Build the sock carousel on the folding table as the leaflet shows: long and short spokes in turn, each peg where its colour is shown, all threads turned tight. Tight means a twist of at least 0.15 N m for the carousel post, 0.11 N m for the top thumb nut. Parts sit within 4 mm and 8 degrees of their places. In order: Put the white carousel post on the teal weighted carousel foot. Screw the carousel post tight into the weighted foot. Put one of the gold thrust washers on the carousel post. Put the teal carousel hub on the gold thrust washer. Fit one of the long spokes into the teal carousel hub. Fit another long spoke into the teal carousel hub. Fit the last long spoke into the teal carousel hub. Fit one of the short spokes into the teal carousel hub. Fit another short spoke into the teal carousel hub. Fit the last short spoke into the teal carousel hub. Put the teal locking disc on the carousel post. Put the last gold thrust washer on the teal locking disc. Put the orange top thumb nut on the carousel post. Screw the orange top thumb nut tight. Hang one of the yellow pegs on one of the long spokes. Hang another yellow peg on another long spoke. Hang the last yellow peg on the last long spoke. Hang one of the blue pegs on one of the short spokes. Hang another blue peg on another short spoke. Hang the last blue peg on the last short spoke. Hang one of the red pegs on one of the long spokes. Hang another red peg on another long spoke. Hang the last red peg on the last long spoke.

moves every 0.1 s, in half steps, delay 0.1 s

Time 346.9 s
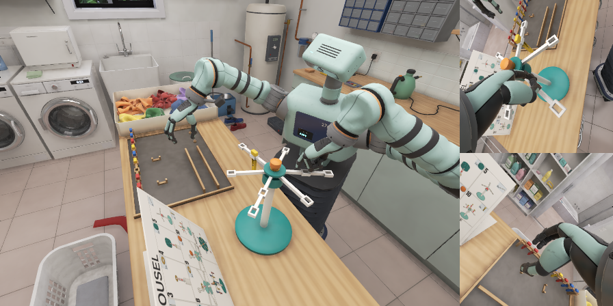C537 R463595393501600498409500457043t513512605i518567605m504567605e485567478 L562595354530595494593469481000t528435579i524408602m504466554e633579338

R396550555501502503500 L493498456
R397550553 L483498453
R397548553502502501500 L476498454
R396548555 L468498461
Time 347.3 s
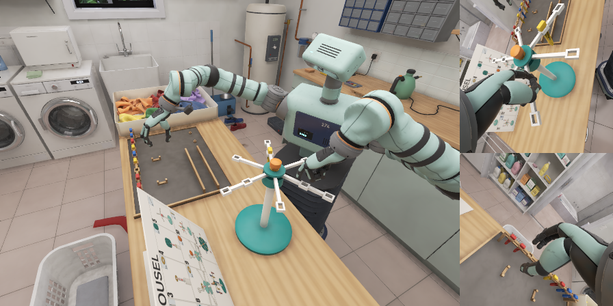C537 R439606405501600499409500458043t513512605i518567605m504567605e481576486 L558595344531595495593469481000t528435579i524408602m504466554e630581338

R397548553 L460498469
R402554552501502503500 L455496478
R411566547 L455496486
R433570536 L455498495
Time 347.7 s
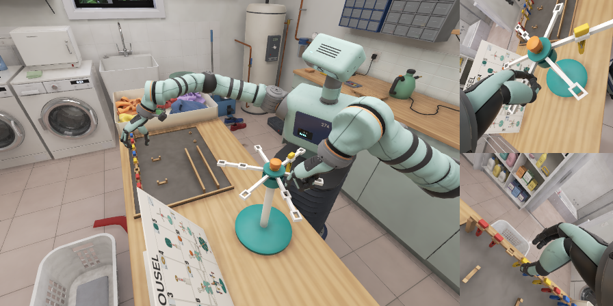C537 R416620415501600500409501459043t513512605i518567605m504567605e479584487 L549595338531595495593469481000t528435579i524408602m504466554e620580340

R465562521e494524490 L458498503
R489542508e496516494 L464496509
R502514501 L472496511
R505498498 L485490508
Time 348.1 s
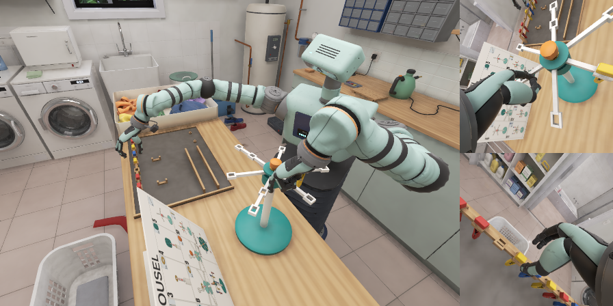C537 R410630418500600500409500459043t513512605i518567605m504567605e478588487 L539595339531595494593469481000t528435579i524408602m504466554e611580343

L504478500
L518464496
L521450495
L517456497
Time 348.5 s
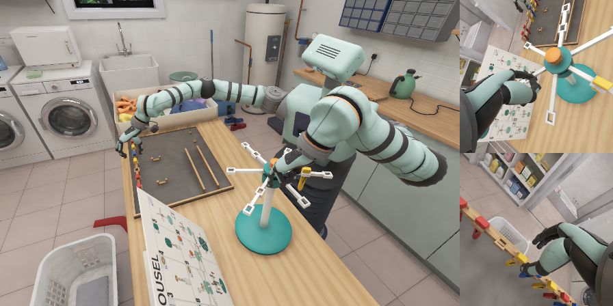C537 R411630418500600500409500459043t513512605i518567605m504567605e478588487 L541588338530595494593469481000t528435579i524408602m504466554e611575345

L509478500
hold
hold
hold
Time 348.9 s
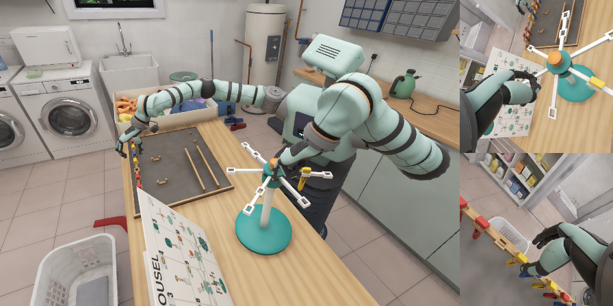C537 R411630418500600500409500459043t513512605i518567605m504567605e478588487 L542585338530595494593469481000t528435579i524408602m504466554e611573346

hold
hold
R507494499 L507496499
L507498499
hold
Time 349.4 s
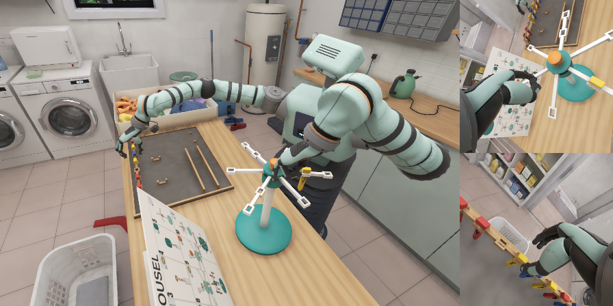C537 R411630418500600499409500459043t513512605i518567605m504567605e479588487 L542585338530595494593469482000t528435579i524408602m504466554e612574345

L504498500
hold
R504498500t500504500i500498500m500498500
R504512500t500506500i500495500m500496500
R504526500t500506500m500496500
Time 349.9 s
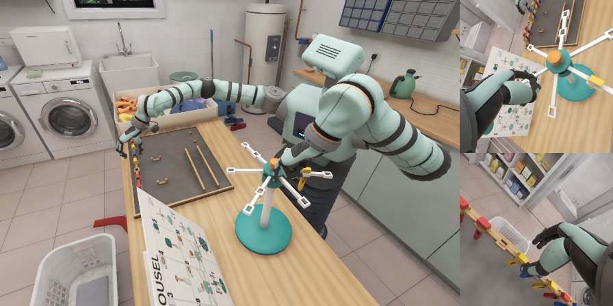C537 R411630418500600500409500459042t513512605i518567605m504567605e478588487 L542585338530595494593469481000t528435579i524408602m504466554e612574345

R504528500t500505500i500495500m500496500
R506522501502500501500t500504500i500495500m500496500
R506512501t500504500i500495500m500496500
R504504502t500504500i500495500m500496500
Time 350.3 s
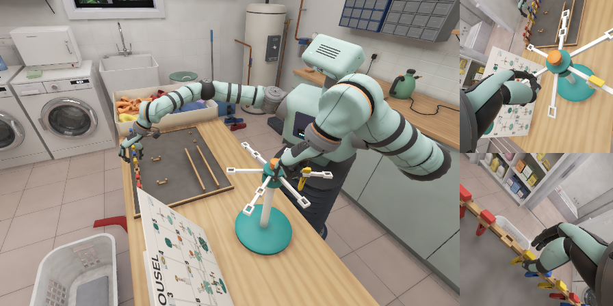C537 R411636418500600500409500459030t513519605i518560605m504562605e478590487 L542586338530595494593469481000t528435579i524408602m504466554e612574345

Rt500505500i500495500m500496500
Rt500505500i500495500m500496500
Rt500505500i500495500m500496500
Rt500505500i500495500m500496501
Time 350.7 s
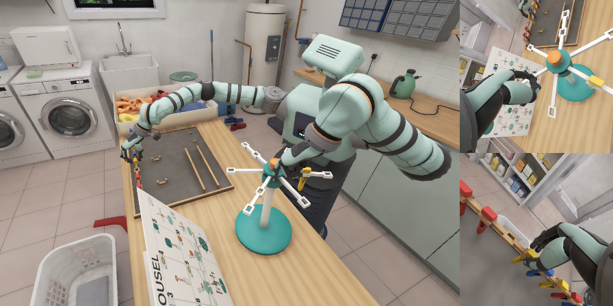C537 R411637418500600500409500459019t513524605i518554605m504557605e478591487 L542585338530595494593469481000t528435579i524408602m504466554e612574345

Rt500505500i500495500m500496501
Rt500505500i500495500m500495500
Rt499500500i500499500m500494500
R504496500t500500499i500500499m500494499
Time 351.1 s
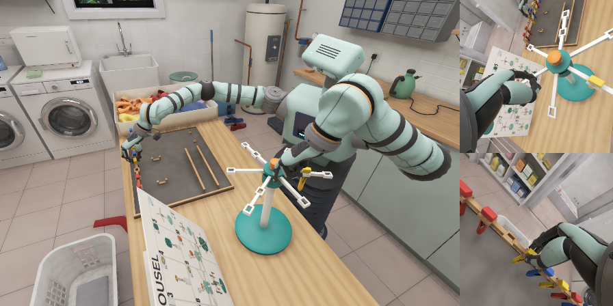C537 R411637418500600500409500459010t513528605i518550606m504551606e478591487 L542585338530595494593469481000t528435579i524408602m504466554e612574345

Rt500506498i499496498m500499499
Rt501511497i499493498
Rt501515496i499491498m500498499
Rt501513496m500497498
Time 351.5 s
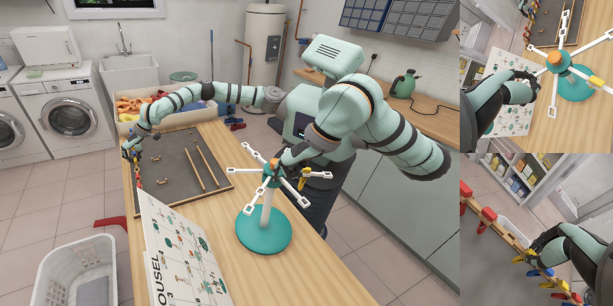C537 R411637418500600500409500459008t513529605i517549605m504551605e478591487 L542585338530595494593469481000t528435579i524408602m504466554e612574345

R504494502i500491497m500496498
R504476502
R503454499
R504428500
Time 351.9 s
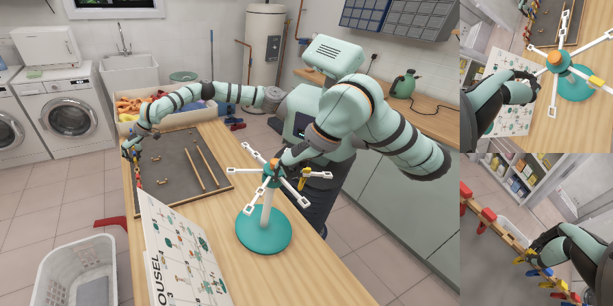C537 R411636418500600500409500459007t513530605i518549606m504551605e478590487 L542586338531595494593469481000t528435579i524408602m504466554e612574345

R504406500
R504390500
R510382498
R534386486499500502500e513452478
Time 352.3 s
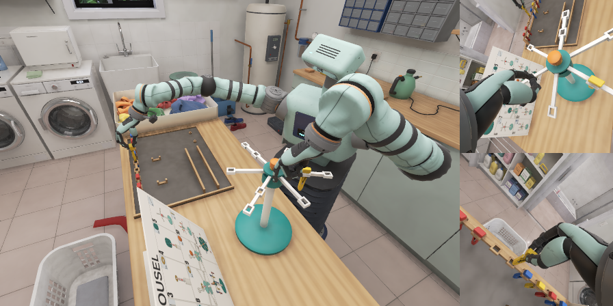C537 R412613418500600500409500459007t513530605i518549606m504551605e480581484 L542585338530595494593469481000t528435579i524408602m504466554e612574345

R564398470497498505500
R590418458496498507500
R606438450497498510500
R610448446496498509500
